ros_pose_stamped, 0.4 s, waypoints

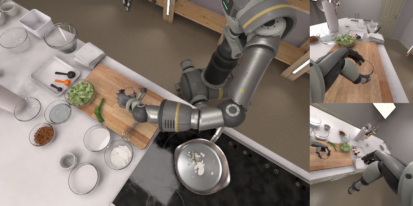R 539 42 370, 0 0 -100, 100 0 0, 81, tips 13 -10 103, 18 89 104, 3 90 105, -11 90 102, -24 88 86. L 653 211 63, -24 -66 -71, -94 33 0, 40, tips 13 -11 104, 20 -64 106, 5 -62 105, -9 -36 47, -18 -35 42. Camera 601 595 788, -8 -39 -92, -98 20 0
right_pose: {position: {x: 0.5391, y: 0.0418, z: 0.3695}, orientation: {x: -0.707, y: -0.707, z: 0.000, w: 0.000}}
right_gripper: {position: 0.0806}
right_thumb: {thumb_x: 0.0125, thumb_y: -0.0104, thumb_z: 0.1033}
right_index: {index_x: 0.0178, index_y: 0.0890, index_z: 0.1043}
right_middle: {middle_x: 0.0033, middle_y: 0.0896, middle_z: 0.1053}
right_ring: {ring_x: -0.0106, ring_y: 0.0899, ring_z: 0.1022}
right_little: {little_x: -0.0237, little_y: 0.0878, little_z: 0.0858}
left_pose: {position: {x: 0.6530, y: 0.2109, z: 0.0627}, orientation: {x: 0.535, y: -0.756, z: 0.216, w: 0.309}}
left_gripper: {position: 0.0396}
left_thumb: {thumb_x: 0.0125, thumb_y: -0.0105, thumb_z: 0.1041}
left_index: {index_x: 0.0201, index_y: -0.0638, index_z: 0.1056}
left_middle: {middle_x: 0.0054, middle_y: -0.0618, middle_z: 0.1050}
left_ring: {ring_x: -0.0089, ring_y: -0.0360, ring_z: 0.0472}
left_little: {little_x: -0.0184, little_y: -0.0353, little_z: 0.0423}

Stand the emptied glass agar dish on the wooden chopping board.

right_pose: {position: {x: 0.5389, y: 0.0416, z: 0.3697}, orientation: {x: -0.707, y: -0.707, z: 0.000, w: 0.000}}
left_pose: {position: {x: 0.6639, y: 0.1938, z: 0.0366}, orientation: {x: 0.519, y: -0.753, z: 0.230, w: 0.333}}
left_gripper: {position: 0.0251}
left_thumb: {thumb_x: 0.0138, thumb_y: -0.0185, thumb_z: 0.1037}
left_index: {index_x: 0.0195, index_y: -0.0593, index_z: 0.1050}
left_middle: {middle_x: 0.0054, middle_y: -0.0582, middle_z: 0.1045}
left_ring: {ring_x: -0.0090, ring_y: -0.0362, ring_z: 0.0472}
left_little: {little_x: -0.0179, little_y: -0.0343, little_z: 0.0430}
